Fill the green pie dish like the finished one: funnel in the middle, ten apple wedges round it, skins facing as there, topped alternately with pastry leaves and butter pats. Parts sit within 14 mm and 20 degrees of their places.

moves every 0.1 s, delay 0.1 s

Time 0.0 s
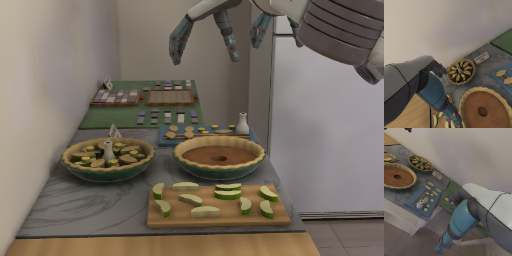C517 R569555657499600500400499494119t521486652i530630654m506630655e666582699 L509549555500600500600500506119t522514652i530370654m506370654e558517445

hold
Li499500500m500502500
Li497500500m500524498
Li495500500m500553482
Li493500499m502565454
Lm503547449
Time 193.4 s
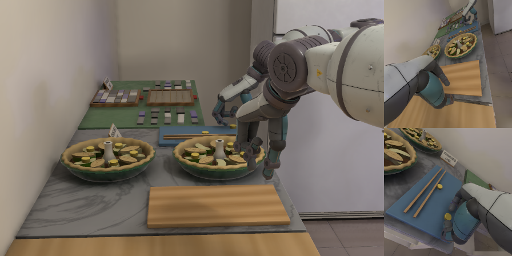C517 R534621642500600500400500499017t524532634i525585635m509554593e657556703 L533590477500600500554500416014t521466653i523417655m508446593e620535369

hold
R501500500t500502500i500498500
R501500500t500505500i501495500
Ri501495500
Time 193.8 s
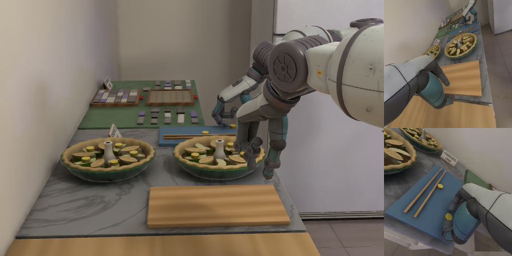C517 R534622642500600500400500499015t524533634i525583635m509554593e657556703 L533590477500600500554500416014t521466653i523417655m508446593e620535369

Ri501495500
Ri500495500
Rt500501500i500495500
Rt500502500i500495500
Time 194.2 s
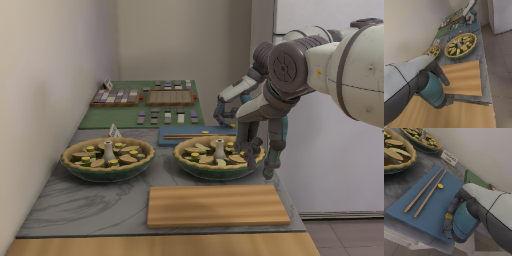C517 R534622642500600500400500499007t524537634i526576636m509554593e657556703 L533590477500600500554500416014t521466653i523417655m508446593e620535369

Rt500503500i501495500
Rt500504500i501495500
Rt500500499i500499499
Rt500502498i500498498m500500498
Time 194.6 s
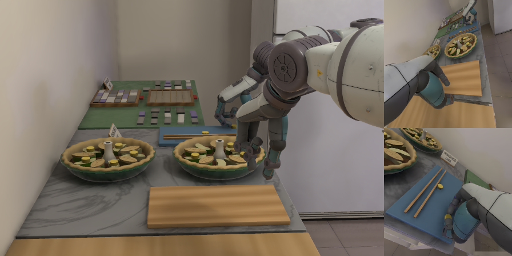C517 R534622642500600500400500499005t524539634i527573636m509554593e657556703 L533590477500600500554500416014t521466653i523417655m508446593e620535369

R500500500m500499496
R500498500t500504499i500497499
R500495499m500500496
R498492495500501500500m500500497
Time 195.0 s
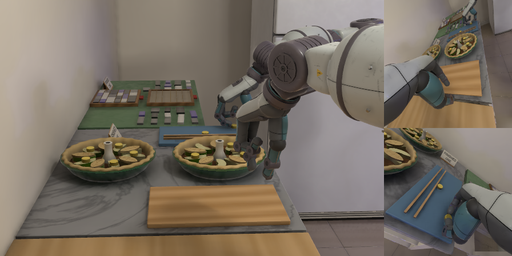C517 R534621642500600500400500499004t524539634i527573636m509553588e657556703 L533590477500600500554500416014t521466653i523417655m508446593e620535369

R496491490500502500500m500500497
R491490480500504500500m500501497
R487489470500505500500
R482489457500507500500
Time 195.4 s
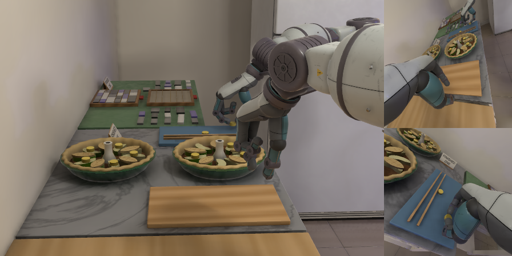C517 R531617635500600499400500504005t524539634i527573636m509554585e650555702 L533590477500600500554500416014t521466653i523417655m508446593e620535369

R479489449501509500500e439483489 Le500500501
R477490444501510500500e430479485
R476489442501510500500e428478479
R477492441500510500500e427481473
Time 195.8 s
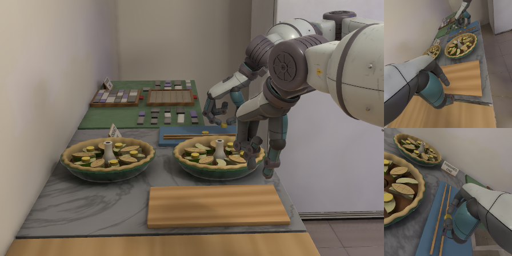C517 R522613614500600500401500517005t524539634i527573636m509555584e623548696 L533590477500600500554500416014t521466653i523417655m508446593e620535369

R476492442500509501500e428481467
R476495443500509500500e431483463
R478497445500509500500e435486459
R481499452500508500500e446489462
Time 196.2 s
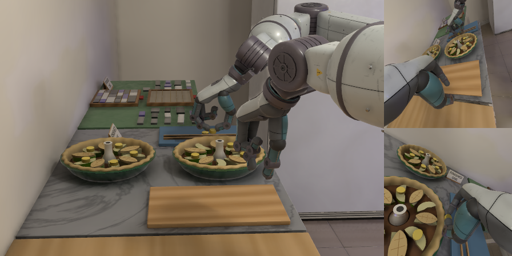C517 R512610591500600499405501530005t524539634i527573636m509555584e595541682 L533590477500600500554500416014t521466653i523417655m508446593e620535369

R484499462500506501500
R489500475500504501500
R494501484500503500500
R498501493
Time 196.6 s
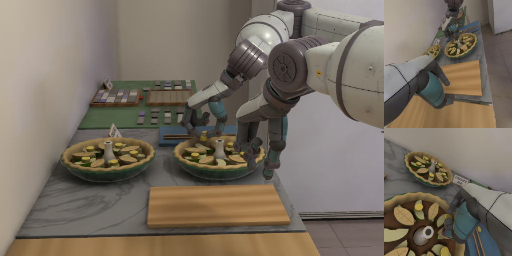C517 R507610579500600500407500537005t524539634i527573636m509555584e583539672 L533590477500600500554500416014t521466653i523417655m508446593e620535369

hold
hold
hold
hold
R498508501
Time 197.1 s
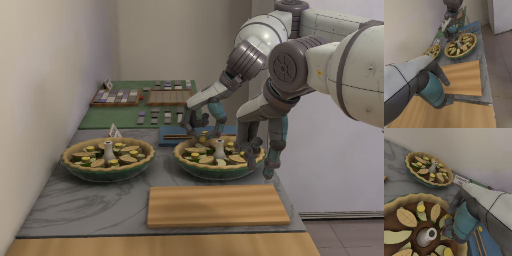C517 R507610578500600500407500537005t524539634i527573636m509555584e582539671 L533590477500600500554500416014t521466653i523417655m508446593e620535369

R497514501
R498515501
R499510501
hold
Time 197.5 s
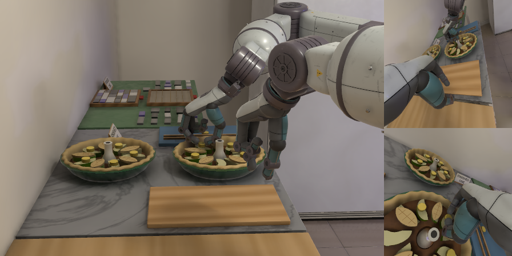C517 R506615579500600500407500537005t524539634i527573636m509555584e581541671 L533590477500600500554500416014t521466653i523417655m508446593e620535369

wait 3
Rt500502499i500498499
R500500500t500501500i500499500
Rt500499500i500501500
hold
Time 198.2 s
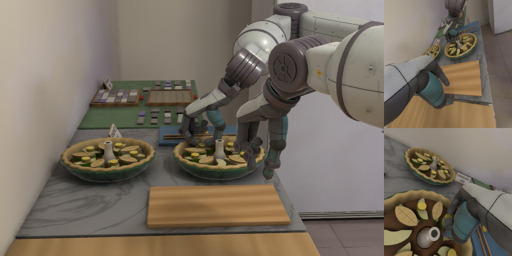C517 R506615579500600500407500537005t524539634i527573636m509555584e581542671 L533590477500600500554500416014t521466653i523417655m508446593e620535369

Rt500498500i500502500
Rt500497500i499505500m500500502
Rt500495500i499508500m500500505
R500499500t500495500i499508500m500500506
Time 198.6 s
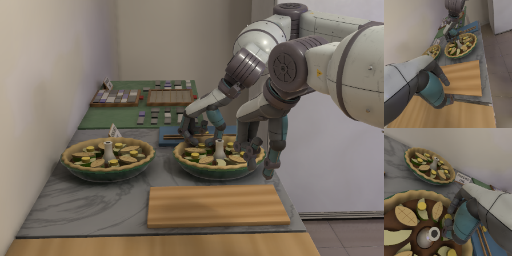C517 R506615579500600500407500537011t524535634i526578636m509554587e581542671 L533590477500600500554500416014t521466653i523417655m508446593e620535369

R500497500t500498500m500500505
R500494501i500502499m500500503e501494500
R501493505500499500500m500500502
R501493512500497500500
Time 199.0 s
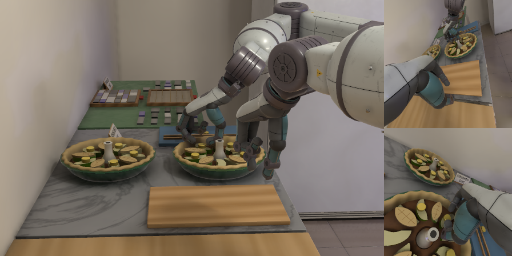C517 R506614580500600500407500536015t524533634i526583635m509554592e582540672 L533590477500600500554500416014t521466653i523417655m508446593e620535369

R503494524500494500500
R504496536500492500500
R506499550500489500500e550506538
R507501560500486500500e561508541
